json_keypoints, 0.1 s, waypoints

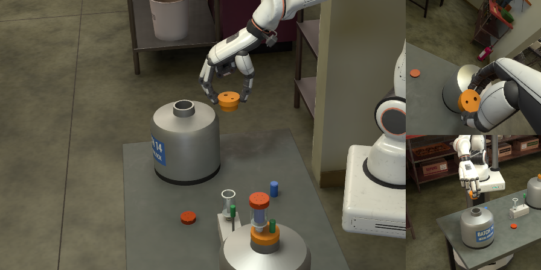R 518 -93 1038, -2 1 -100, 99 12 -1, 54, tips 22 29 177, 34 104 178, 9 104 178, -14 61 79, -31 59 72. Base. Camera 187 1495 1946, 21 -82 -54, -97 -22 -4
{"arm": {"points": [519.6, -94.7, 1157.5, 481.3, -97.4, 1038.0, 554.3, -88.7, 1037.0], "thumb": [21.7, 28.7, 176.6], "index": [33.7, 103.6, 177.9], "middle": [9.2, 103.5, 177.7], "ring": [-14.1, 61.3, 79.4], "little": [-31.2, 59.3, 72.0]}, "base": [0.0, 0.0, 0.000]}

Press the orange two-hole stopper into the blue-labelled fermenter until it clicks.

{"arm": {"points": [615.1, -101.9, 1174.8, 586.5, -96.8, 1054.7, 644.6, -105.3, 1054.9], "thumb": [22.6, 40.9, 174.7], "index": [33.5, 98.2, 177.1], "middle": [9.1, 97.1, 176.0], "ring": [-14.5, 60.9, 79.4], "little": [-30.5, 58.9, 72.4]}, "base": [-0.4, 0.0, 0.000]}
